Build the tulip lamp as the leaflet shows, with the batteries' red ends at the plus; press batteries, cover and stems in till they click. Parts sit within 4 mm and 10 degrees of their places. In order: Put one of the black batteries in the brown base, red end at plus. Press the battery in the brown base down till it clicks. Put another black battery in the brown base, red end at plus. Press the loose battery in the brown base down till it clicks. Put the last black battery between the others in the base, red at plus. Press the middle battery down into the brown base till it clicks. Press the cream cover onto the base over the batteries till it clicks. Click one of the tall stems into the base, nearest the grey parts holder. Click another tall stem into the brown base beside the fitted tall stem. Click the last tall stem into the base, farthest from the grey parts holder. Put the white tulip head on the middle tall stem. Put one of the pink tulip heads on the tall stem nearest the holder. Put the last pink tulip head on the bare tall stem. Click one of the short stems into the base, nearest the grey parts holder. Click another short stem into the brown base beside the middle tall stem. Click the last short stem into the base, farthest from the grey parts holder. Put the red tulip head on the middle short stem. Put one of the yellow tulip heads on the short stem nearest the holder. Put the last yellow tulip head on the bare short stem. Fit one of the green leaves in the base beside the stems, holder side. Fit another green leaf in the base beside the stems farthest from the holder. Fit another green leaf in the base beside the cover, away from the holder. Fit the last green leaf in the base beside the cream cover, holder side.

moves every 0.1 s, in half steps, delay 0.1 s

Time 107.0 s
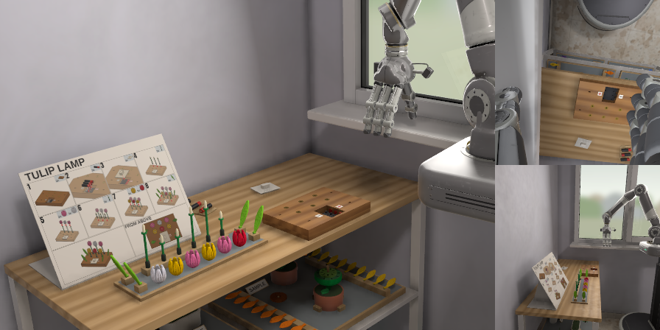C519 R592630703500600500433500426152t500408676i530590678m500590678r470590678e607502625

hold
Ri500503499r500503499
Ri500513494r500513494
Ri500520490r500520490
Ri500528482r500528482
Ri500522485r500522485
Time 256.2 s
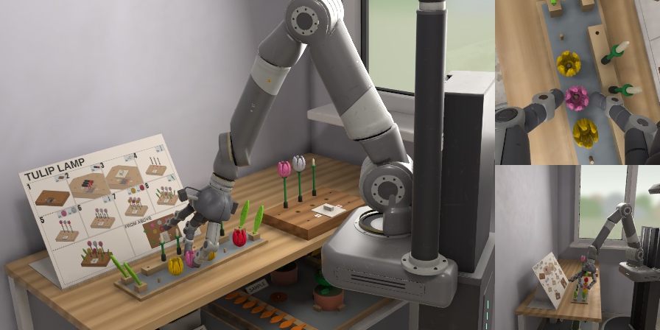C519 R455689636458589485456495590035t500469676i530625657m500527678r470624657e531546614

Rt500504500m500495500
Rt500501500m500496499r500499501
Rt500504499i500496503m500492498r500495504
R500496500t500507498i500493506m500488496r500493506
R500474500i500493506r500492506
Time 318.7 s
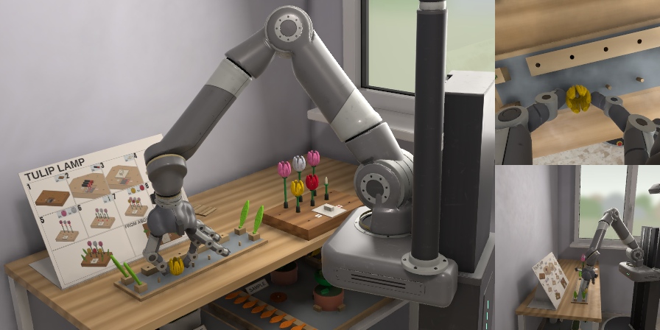C519 R445690626497598518589494545032t500473676i530625657m500527678r470620661e518557634

R500496500t500506498i500493506m500489497r500499501
R500474500t500507497i500493506m500488496r500495504
R506452505t500508497i500492506m500488496r500493505
R531446525500492500500i500492506r500493505e556468499
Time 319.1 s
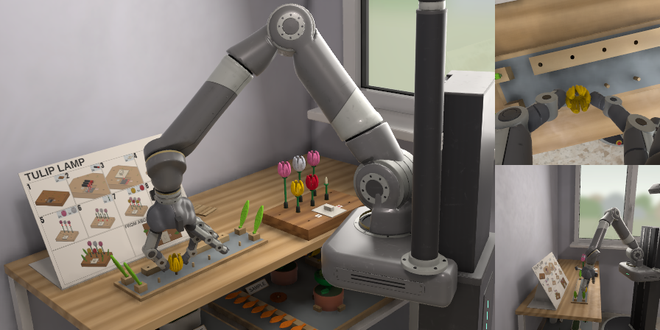C519 R445685627497598518589494545029t500473676i530617663m500526678r470615665e522555632

R557450547500484500500t500508498i500492506m500488497r500493505e578462498
R569454561500480500500i500492505r500492505e589458486
R575458561499480498500i500492505e588462475
R576464563500480497500i500492505e584466466
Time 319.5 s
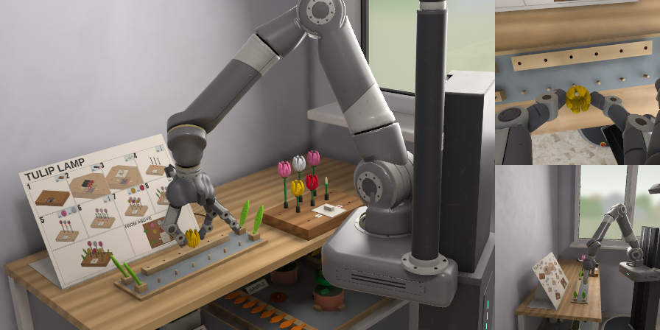C519 R459674639494598517582495557029t500473676i530607670m500526678r470606671e541546629

R576464566502480499500i500492505r500496502
R575464564502478499500i500492504r500496502
R575466561500478497500
R576466563500480497500i500495502r500496502
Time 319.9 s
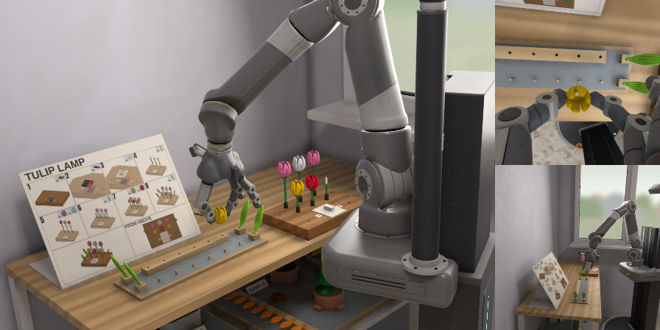C519 R474668651492598517573494569029t500473676i530599674m500526678r470602673e554541620

R576464566500478500500
R576464563500478500500i500497501r500496502
R576466563500478497500
R576468563502478496500
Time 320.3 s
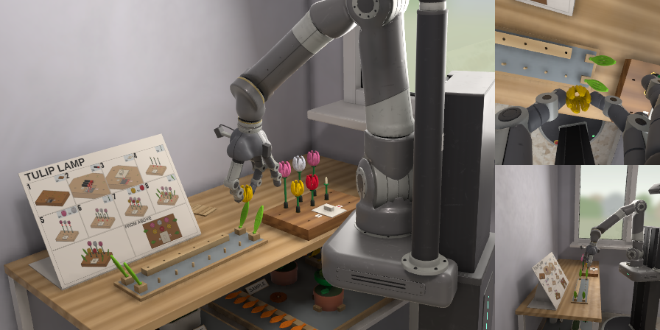C519 R493659668489598516559494581029t500473676i530594676m500526678r470598675e562539600

R576468566502478499500
R577472568502478499500
R579480566500478497500
R580488568500478497500
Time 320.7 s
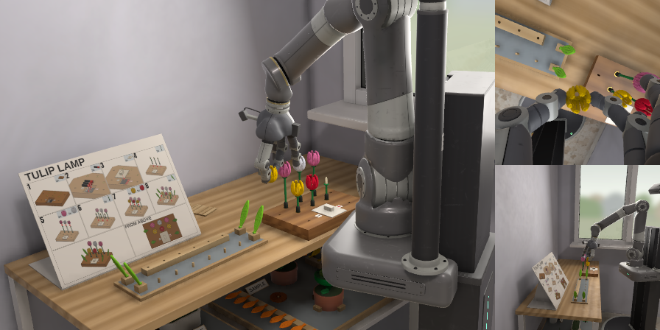C519 R508653681487598515546493588029t500473676i530594676m500526678r470597676e564539597

R578494569502478499500
R579498571502480499500
R578502569500480497500
R577508570500478497500
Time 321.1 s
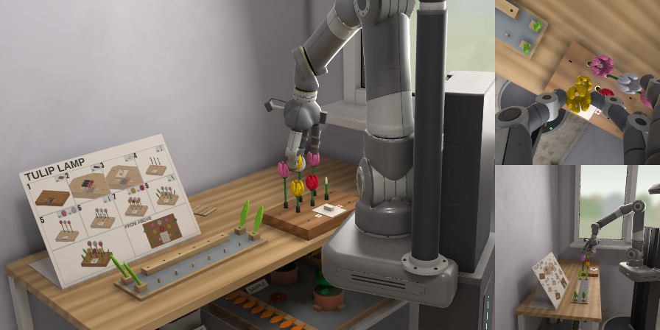C519 R528652698485598512529493595029t500473676i530594676m500526678r470597676e565538607

R577514570502478499500
R574524570500478500500
R567532567499478498500
R545540558499482498500
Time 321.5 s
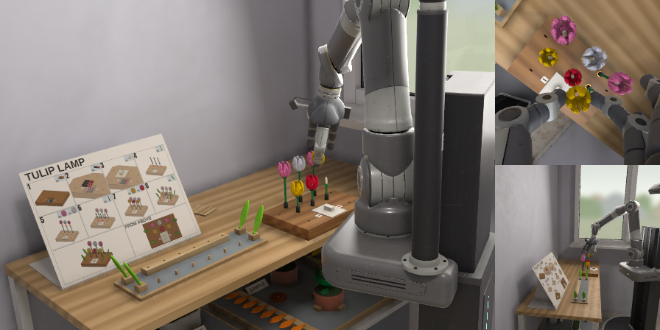C519 R544657714483598508512494599029t500473676i530594676m500526678r470597676e567540623

R522542543500488500500e516514563
R507534522502494499500
R502520506
R498508497
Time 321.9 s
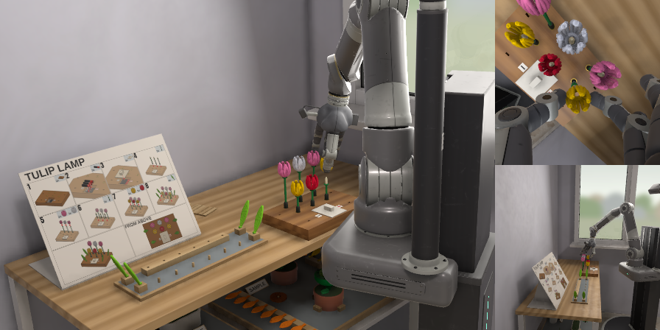C519 R547665720483598507506494600029t500473676i530594676m500526678r470597676e569543633

R499502498
hold
hold
R499506498
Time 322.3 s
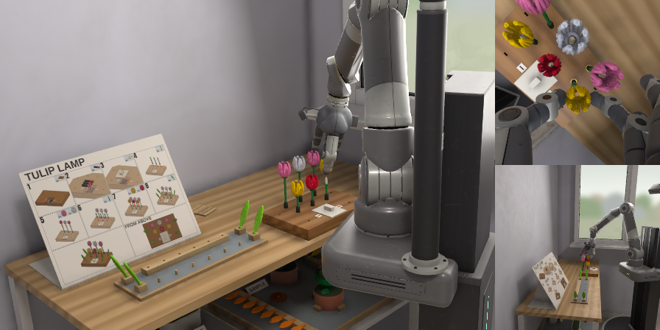C519 R547665720483598507506494600029t500473676i530594676m500526678r470597676e569543633

R499512496
R500516497
R500518500
R500520500
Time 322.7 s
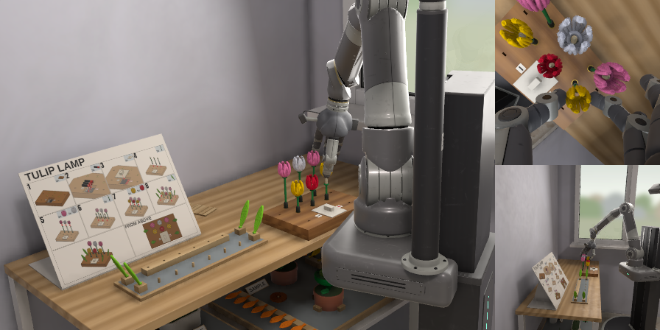C519 R547668720483598507506494600029t500473676i530594676m500526678r470597676e569543634

R500520500
R500518500
R500514500
R500508500
